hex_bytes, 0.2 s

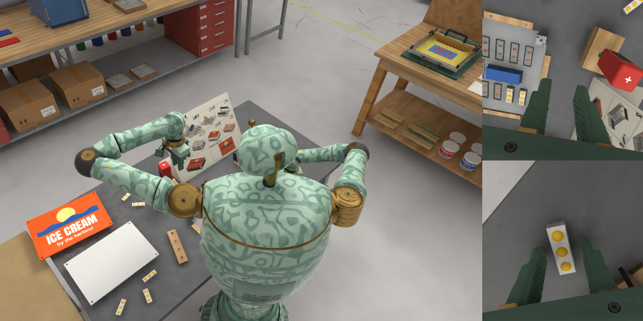R 286 1284 1028, 0 100 0, -97 0 -23, 37. L -191 993 891, 0 100 0, -70 0 71, 25. Base. Camera 1305, 4 73 68, 100 -5 0

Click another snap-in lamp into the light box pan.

8017FB805800800800FE6800800800800800800C5F800800800
